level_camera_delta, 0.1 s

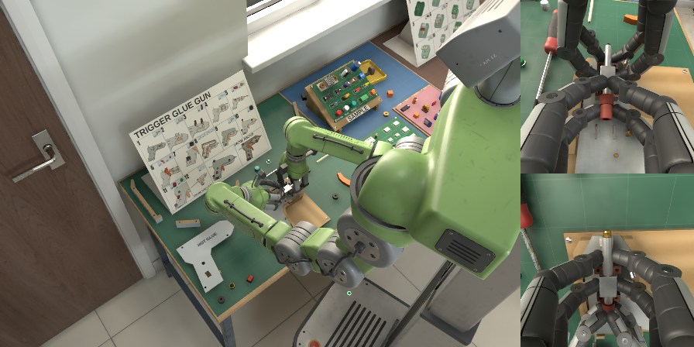R 94 1223 830, -4 100 -4, 61 -1 -79, 5, tips 18 -10 146, 18 11 146, -18 16 146, -18 -14 146. L 48 1212 795, 66 59 46, 61 -7 -79, 0, tips 18 6 146, 18 -7 146, -18 -12 147, -18 11 146. Base. Camera 2009, 0 81 58, 100 0 0

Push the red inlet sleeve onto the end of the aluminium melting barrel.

R500501499500500500495t500516492i501476488m501475487r501526487 L503501502500500500500t500498499i500503499m500506498r500494498
